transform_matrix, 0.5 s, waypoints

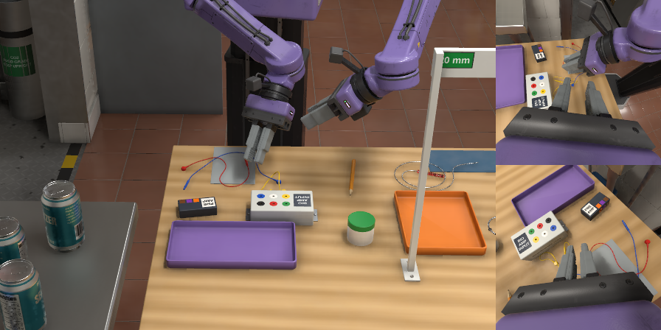R 578 114 72, 65 -17 -74, -25 -97 1, 13. L 564 230 173, -13 -75 -65, -98 17 0, 30. Camera 2001 423 979, -82 -19 -54, -22 98 0
right matrix: 0.721 -0.249 0.647 0.578 -0.179 -0.969 -0.172 0.114 0.670 0.008 -0.743 0.072; gripper: 0.013
left matrix: -0.114 -0.985 -0.132 0.564 -0.636 0.175 -0.752 0.230 0.763 -0.002 -0.646 0.173; gripper: 0.030

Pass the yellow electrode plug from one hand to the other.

right matrix: 0.705 -0.062 0.706 0.580 -0.042 -0.998 -0.046 0.143 0.708 0.003 -0.707 0.043
left matrix: -0.114 -0.985 -0.133 0.564 -0.636 0.175 -0.752 0.230 0.763 -0.001 -0.646 0.172
